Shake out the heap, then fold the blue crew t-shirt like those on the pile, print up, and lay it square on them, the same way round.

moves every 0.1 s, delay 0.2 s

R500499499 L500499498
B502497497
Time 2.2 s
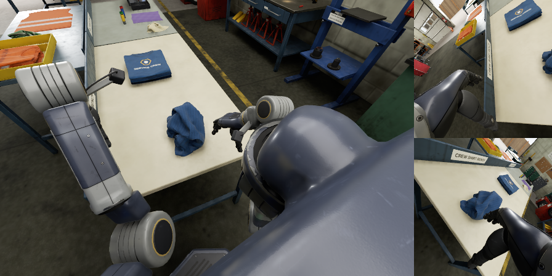C551 R520624353500600500428500570096t515488623i521606624m504606625r487607622l472604602e543631289 L427592336500600500572500430096t515512623i521394624m504394625r487393622l472396602e473595270 E454551

B505488488
B510476475
B515465464
B519456455
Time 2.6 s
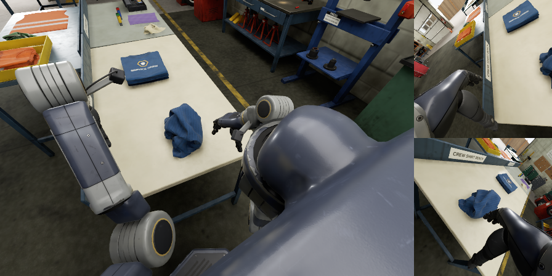C551 R521623354501600500428500570096t515488623i521606624m504606625r487607622l472604602e545631292 L427591336501600500572500430096t515512623i521394624m504394625r487393622l472396602e474595272 E454551

R503502503 B521449448
B522445444
B522444444
B521446446
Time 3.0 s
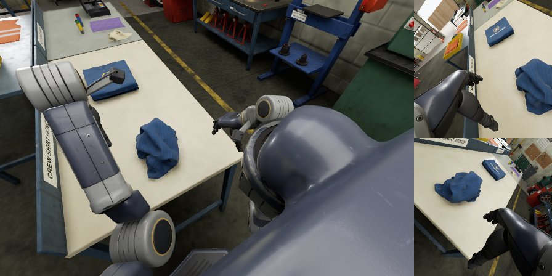C551 R520624353500600500428500570096t515488623i521606624m504606625r487607622l472604602e542631287 L427592336500600500572500430096t515512623i521394624m504394625r487393622l472396602e471595266 E454551

B519451450
B517459457
B514468467
B509479478
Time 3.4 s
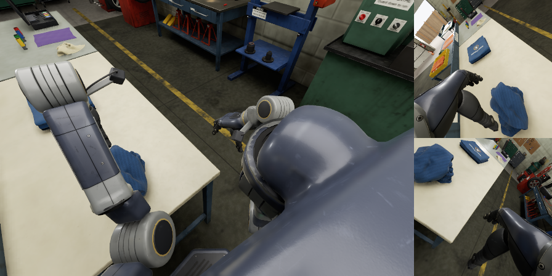C551 R520624352500600499428500570096t515488623i521606624m504606625r487607622l472604602e541631286 L427592335500600499572500430096t515512623i521394624m504394625r487393622l472396602e471595266 E454551

B504490490
hold
L499499496
hold
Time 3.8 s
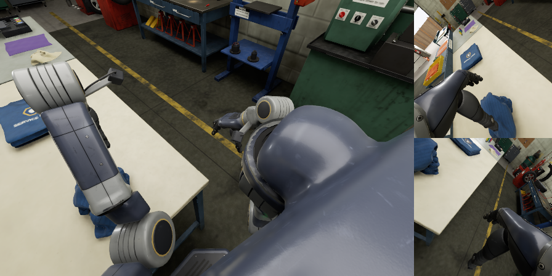C551 R520624352500600500428500570096t515488623i521606624m504606625r487607622l472604602e542631287 L426592334500600499572500430096t515512623i521394624m504394625r487393622l472396602e472595268 E454551

hold
hold
hold
hold
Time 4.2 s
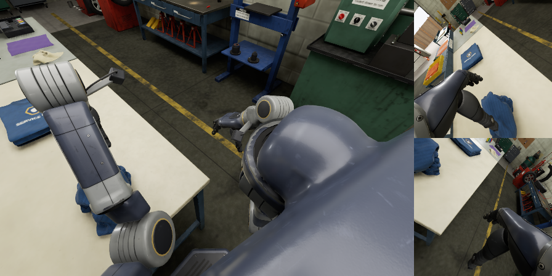C551 R520624353500600500428500570096t515488623i521606624m504606625r487607622l472604602e543631289 L427592336500600500572500430096t515512623i521394624m504394625r487393622l472396602e473595270 E454551

hold
hold
hold
E514499
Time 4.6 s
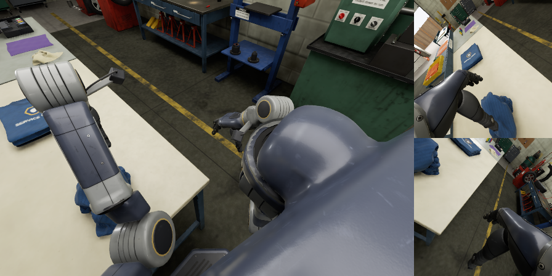C551 R520624353500600500428500570096t515488623i521606624m504606625r487607622l472604602e543631289 L427592336500600500572500430096t515512623i521394624m504394625r487393622l472396602e473595270 E454551

E541498
E575496
E605494
E622493
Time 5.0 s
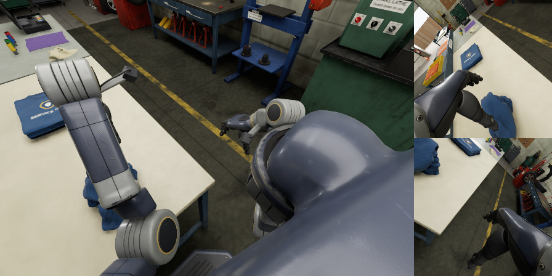C551 R531624351500600500435500576096t515488623i521606624m504606625r487607622l472604602e548631285 L437592342500600500565500424096t515512623i521394624m504394625r487393622l472396602e476595272 E460551

E623493
E606494
E574496
hold
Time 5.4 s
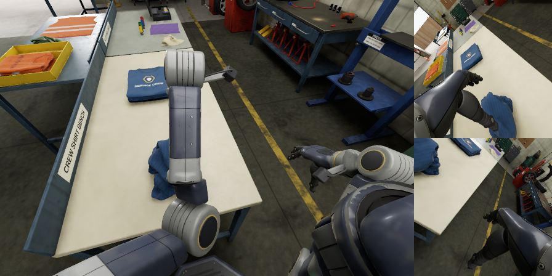C549 R583625322500600500481500598096t515488623i521606624m504606625r487607622l472604602e566632256 L496592360500600500519500402096t515512623i521394624m504394625r487393622l472396602e497595280 E489549

hold
hold
hold
hold
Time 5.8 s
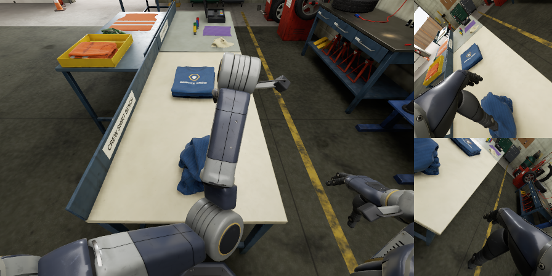C549 R598625304500600500500500600096t515488623i521606624m504606625r487607622l472604602e568632243 L520592359500600500500500400096t515512623i521394624m504394625r487393622l472396602e505596280 E500549

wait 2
L498499499
L494499501501499500500
L487500505503497501500e491507506
L480501508505495502500e484513511
L472502510506494502500e478517513
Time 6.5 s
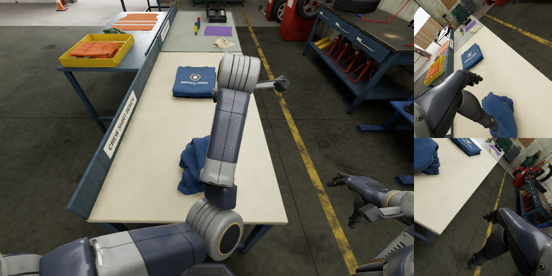C549 R598625304500600500500500600096t515488623i521606624m504606625r487607622l472604602e568632243 L519592360500600501501501400096t515512623i521394624m504394625r487393622l472396602e505596281 E500549

L466504511507493503500e472520514
L463507510507492504500e466523514
L462511507507493504500e460525511
L461515503507494504500e456527507
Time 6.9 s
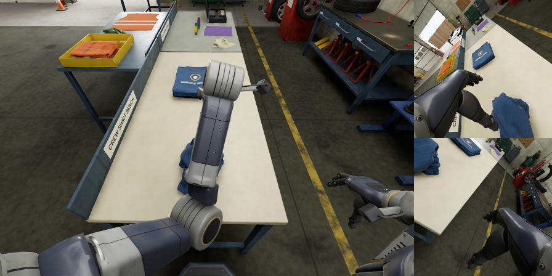C549 R598625304500600500500500600096t515488623i521606624m504606625r487607622l472604602e568632243 L507594365494599510511511401096t515512623i521394624m504394625r487393622l472396602e496603286 E500549

L463521498506495505500e452527502
L466527492504496504500e451526496
L470531486501497503500e452524490
L475536480499499501500e455522484
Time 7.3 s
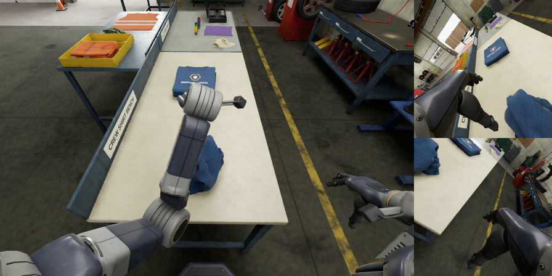C549 R599625304500600500500500600096t515488623i521606624m504606625r487607622l472604602e569632243 L490602366486597519518521404096t515512623i521394624m504394625r487393622l472396602e477615289 E500549

L481538474497500499500e459520478
L487538469495501498500e465517474
L492536467493502497500e472513473
L497533466492502495500e478511473
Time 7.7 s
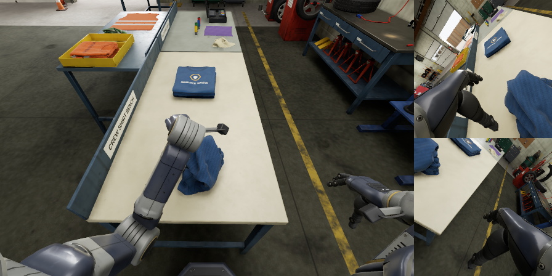C549 R599625304500600500500500600096t515488623i521606624m504606625r487607622l472604602e569632243 L481618357485598517519519404096t515512623i521394624m504394625r487393622l472396602e457625282 E500549

L500528466493501494500e483509474
L503522469493501494500e488507476
L505517474494501494500e492504481
L505512479495500495500e495503486
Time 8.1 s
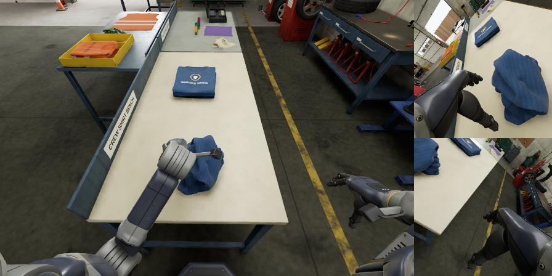C549 R599625304500600500500500600096t515488623i521606624m504606625r487607622l472604602e569632243 L480632342493600506518508402096t515512623i521394624m504394625r487393622l472396602e446630269 E500549

L503507486497500496500e498502491
L501503493
hold
hold
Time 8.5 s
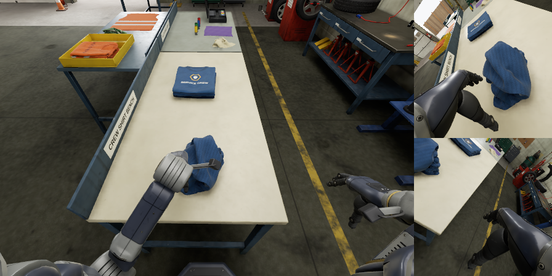C549 R599625304500600500500500600096t515488623i521606624m504606625r487607622l472604602e569632243 L482637334500600500518500402096t515512623i521394624m504394625r487393622l472396602e444632262 E500549

hold
hold
L499499499
L499499498
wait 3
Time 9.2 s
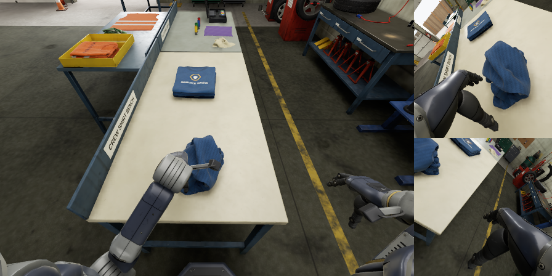C549 R599625304500600500500500600096t515488623i521606624m504606625r487607622l472604602e569632243 L482637334500600500518500402096t515512623i521394624m504394625r487393622l472396602e444632261 E500549

L499501501499498500500t500493501i500507501m500508500r500508500l500505503
L498504503499494500500t500489501i500512501m500512500r500512500l500509505
L497508505500491500500t500488501i500513501m500512500r500512500l500509504
L497512505500490500500t500488500i500511500m500512500r500512500l501510504
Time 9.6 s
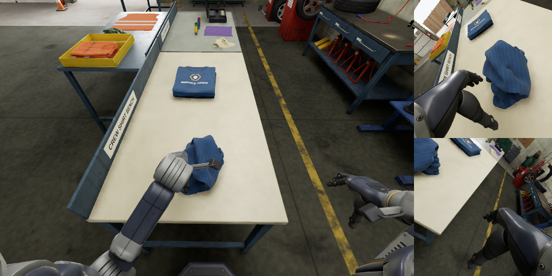C549 R599625304500600500500500600096t515488623i521606624m504606625r487607622l472604602e569632243 L482637334500600500520500402094t515508624i521399625m504398625r488398622l472398604e444632262 E500549

L498514505500489500500t500496500i500501500m500501500r500506500l501505502
L498514505501488500500t500483500i500508500m500505500r500506500l500505502
L498515505501488500500t500496500i500504500m500505500r500504500l500504501
L499517505500489500500t500486500i500507500m500505500r500503500
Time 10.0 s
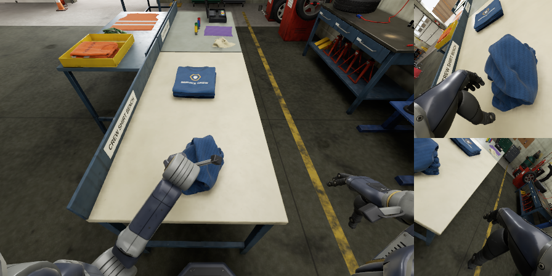C549 R599625304500600500500500600096t515488623i521606624m504606625r487607622l472604602e569632243 L481643337500600499535499406072t515496624i521410626m504409625r488411622l473409608e444632263 E500549

L499518504500489500500t500504500i500500499
L499518503500489500500t500504500m500501500
L499520503500492500500i500499500
L500520503500495500500
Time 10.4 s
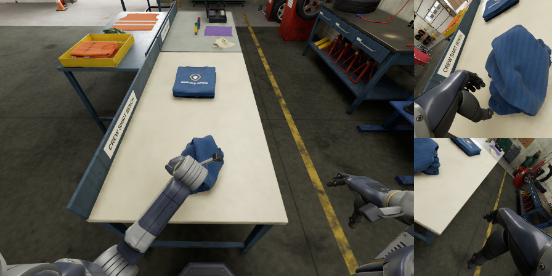C549 R599625304500600500500500600096t515488623i521606624m504606625r487607622l472604602e569632243 L481650339500600500551500414058t515487625i521416625m504414625r488414622l473412609e445632264 E500549

L500518501500497500500
L500514500
L500508500
hold
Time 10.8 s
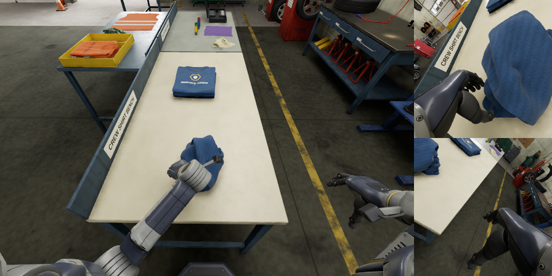C549 R599625304500600500500500600096t515488623i521606624m504606625r487607622l472604602e569632243 L481659341500600499557500418062t515492625i521415625m504414625r488414622l472412609e446632264 E500549

hold
hold
L499501499
L499503499
L499505499
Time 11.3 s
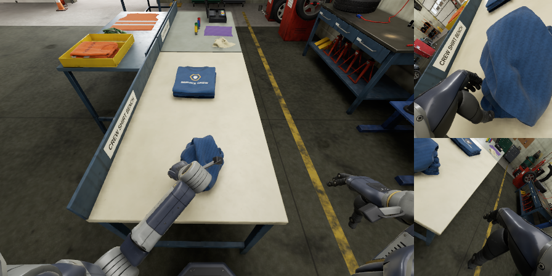C549 R599625304500600500500500600096t515488623i521606624m504606625r487607622l472604602e569632243 L481660341500600499557500418062t515492625i521415625m504414625r488414622l472412609e446632263 E500549

L500505499
L500505499
L500505499
L499505499
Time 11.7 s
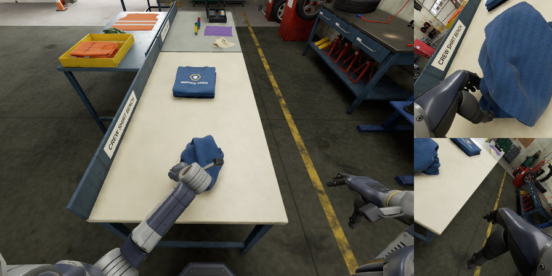C549 R599625304500600500500500600096t515488623i521606624m504606625r487607622l472604602e569632243 L481662341500600499557500418062t515492625i521415625m504414625r488414622l472412609e446632262 E500549

L499505499
L499505500
L499505500
L500505499
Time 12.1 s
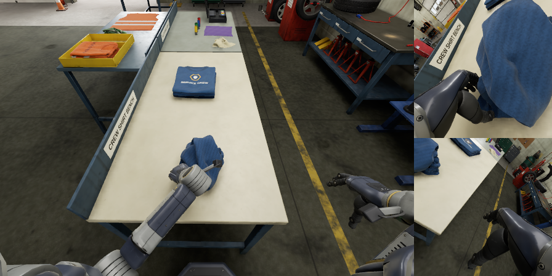C549 R599625304500600500500500600096t515488623i521606624m504606625r487607622l472604602e569632243 L481665341500600499557500418062t515492625i521415625m504414625r488414622l472412609e446632261 E500549

L500505499
L500506499501500499500
L499506499
L499505499
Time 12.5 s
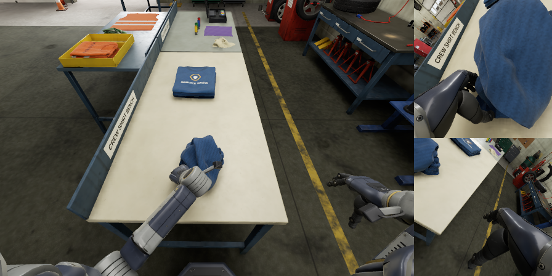C549 R599625304500600500500500600096t515488623i521606624m504606625r487607622l472604602e569632243 L481667341500600500557500418062t515492625i521415625m504414625r488414622l472412609e446632261 E500549

L499503500
hold
Li500499500
hold
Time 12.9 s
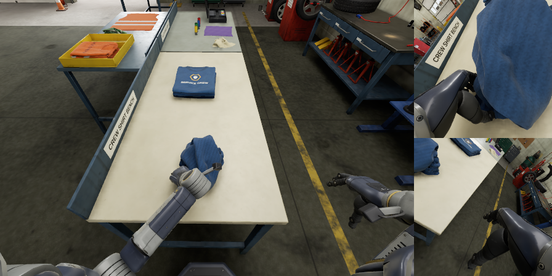C549 R599625304500600500500500600096t515488623i521606624m504606625r487607622l472604602e569632243 L481669341501600500557500418062t515492625i521415625m504414625r488414622l472412609e446632260 E500549

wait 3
Lt500496500i500505500m500505500r500505500l500505500
hold
Lt500496500i500505500m500505500r500505500l500504500
Lt500496500i500505500m500505500r500505500l500504500
Lt500496500i500505500m500505500r500505500l500504500
Lt500496500i500505500m500505500r500505500l500504500
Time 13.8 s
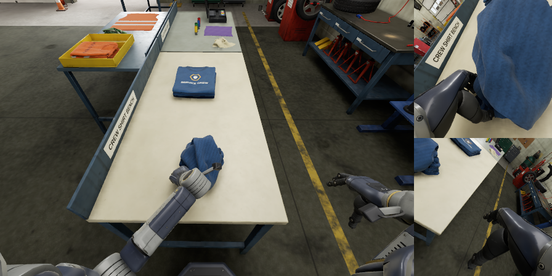C549 R599625304500600500500500600096t515488623i521606624m504606625r487607622l472604602e569632243 L481669341501600500557500418055t515489625i521419625m504419625r488419622l473418609e446632260 E500549

Lt500496500i500505500m500505500r500505500l500504500
Lt500496500i500505500m500505500r500505500l500504500
Lt500495500i500505500m500505500r500505500l500504500
Lt500495500i500505500m500505500r500505500l500505500
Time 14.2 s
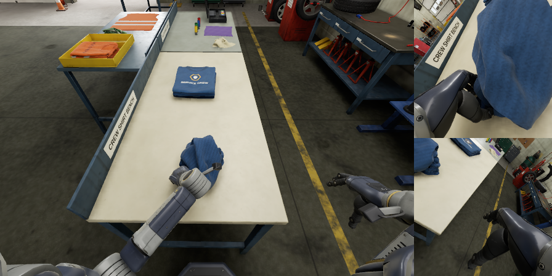C549 R599625304500600500500500600096t515488623i521606624m504606625r487607622l472604602e569632243 L481669341501600500557500418045t515485625i521425625m504425625r488425622l472422609e446632260 E500549

Lt500495500i500505500m500505500r500505500l500505500
Lt500495500i500505500m500505500r500505500l500505500
Lt500494500i500505500m500505500r500505500l500505500
Lt500494500i500505500m500505500r500505500l500505500
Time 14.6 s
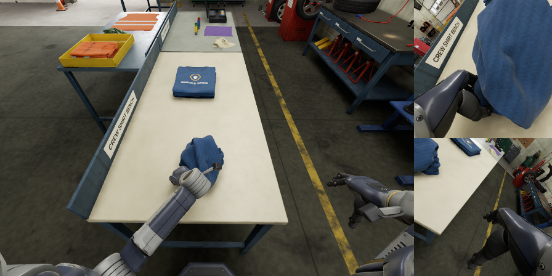C549 R599625304500600500500500600096t515488623i521606624m504606625r487607622l472604602e569632243 L481669341501600500557500418034t515480625i521430625m504432625r488431622l472428609e446632260 E500549

Lt500494500i500505500m500505500r500505500l500505500
Lt500494500i500506500m500506500r500505500l500506500
Lt500494500i500506500m500506500r500505500l500506500
Lt500494500i500506500m500506500r500505500l500506500
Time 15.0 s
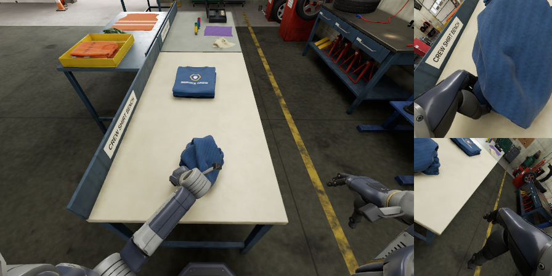C549 R599625304500600500500500600096t515488623i521606624m504606625r487607622l472604602e569632243 L481669341501600500557500418022t515474625i521436626m504438626r488437622l472435609e446632260 E500549

Lt500493500i500506500m500506500r500505500l500506500
Lt500493499i500506499m500506499r500505500l500506500
Lt500492499i500507499m500506499r500505500l501506500
Lt500492499i500507499m500506499r500506500l501506500
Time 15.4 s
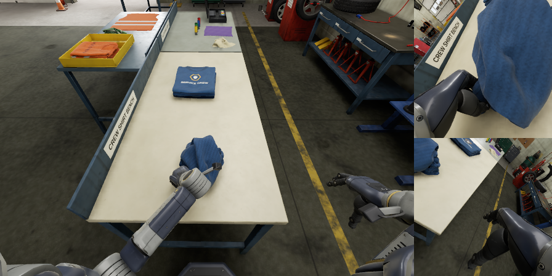C549 R599625304500600500500500600096t515488623i521606624m504606625r487607622l472604602e569632243 L481669341501600500557500418008t515468625i521443626m504446626r488444622l472443609e446632260 E500549

Lt500497499r500506500l501505500
Lt501488497i500506498
Lt503473490i499514494m501507496
Lt505461482i498520491m501510494
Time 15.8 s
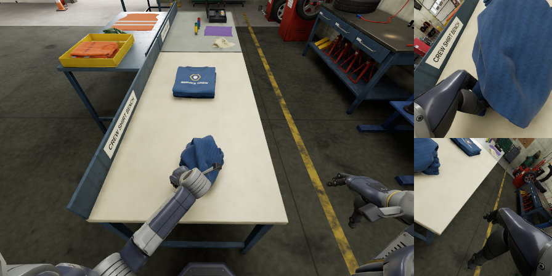C549 R599625304500600500500500600096t515488623i521606624m504606625r487607622l472604602e569632243 L481669341501600500557500418004t515467626i521446626m504449626r488450622l473449610e446632260 E500549

Lt505459478i497522489m501512493
Lt505459479
hold
Lt505460479
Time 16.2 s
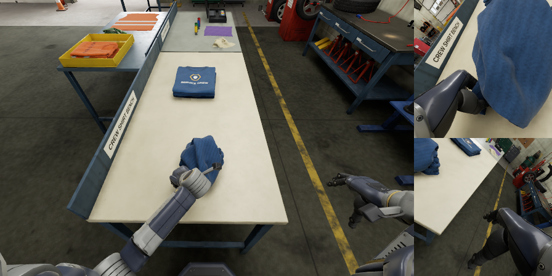C549 R599625304500600500500500600096t515488623i521606624m504606625r487607622l472604602e569632243 L481669341501600500557500418002t515465625i521447626m506449626r487452622l473451610e446632260 E500549

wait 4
L499491499500501501500
L497481498501503501500
L496470499502504501500
L495463499502504502500
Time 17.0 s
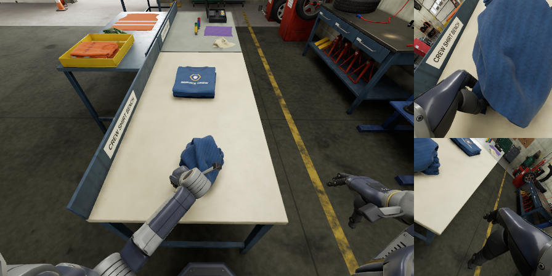C549 R599625304500600500500500600096t515488623i521606624m504606625r487607622l472604602e569632243 L481668341500600500557500418001t515464625i522447626m508448626r487452622l473451610e446632260 E500549

L495459500503505502500
L496459500503506502500
L497460501504507502500e496497511
L498460501506509502500e495497510
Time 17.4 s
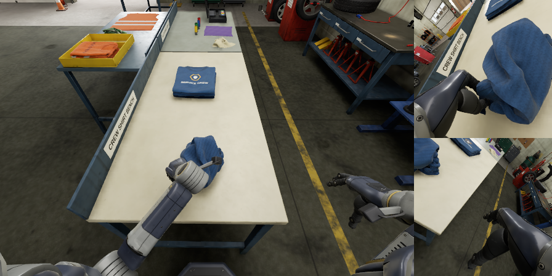C549 R599625304500600500500500600096t515488623i521606624m504606625r487607622l472604602e569632243 L479653341498600504551504414001t516464625i522447626m508448626r487452622l473451610e446632261 E500549

L497460501507510502500
L497460502507510502500
L497460503506510502500
L498460503506510502500
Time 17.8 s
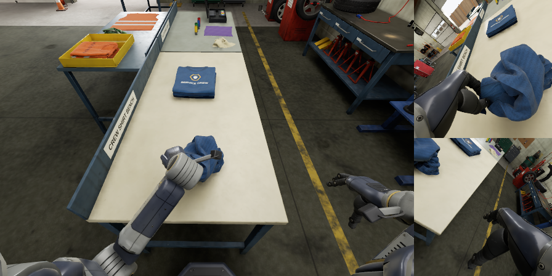C549 R599625304500600500500500600096t515488623i521606624m504606625r487607622l472604602e569632243 L478635342496599512539513409001t516464625i522447626m508448626r487452622l473451610e444631265 E500549

L497461503507510502500
L497461503507510502500
L497460504506510502500
L496461504506509501500
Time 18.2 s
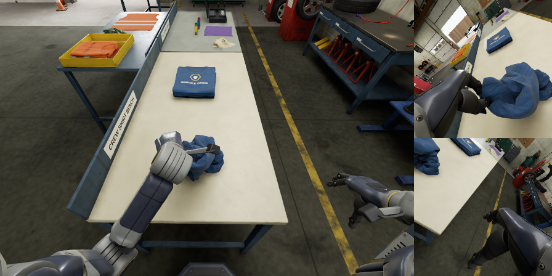C549 R599625304500600500500500600096t515488623i521606624m504606625r487607622l472604602e569632243 L477618344495597523524523406001t516464625i522447626m508448626r487452622l473451610e443629272 E500549

L496468503506508501500
L497476502504506501500
L499487501502503501500e496494511
L500495500501501500500
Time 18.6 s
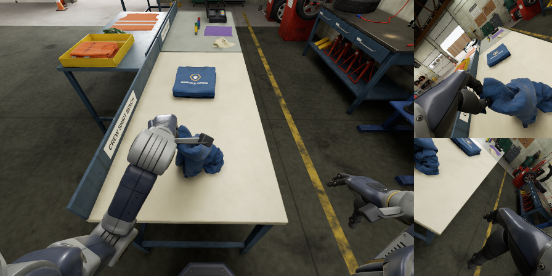C549 R599625304500600500500500600096t515488623i521606624m504606625r487607622l472604602e569632243 L476601347496595532511532406001t516464625i522447626m508448626r487452622l473451610e442625282 E500549

hold
hold
hold
L499500498
hold
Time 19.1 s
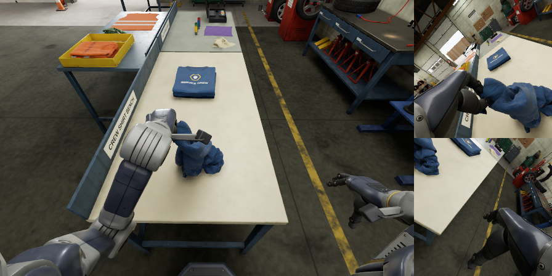C549 R599625304500600500500500600096t515488623i521606624m504606625r487607622l472604602e569632243 L476598347497594534508534406001t516464625i522447626m508448626r487452622l473451610e441623285 E500549

hold
hold
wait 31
L498488500503502500500
L497476501505505499500
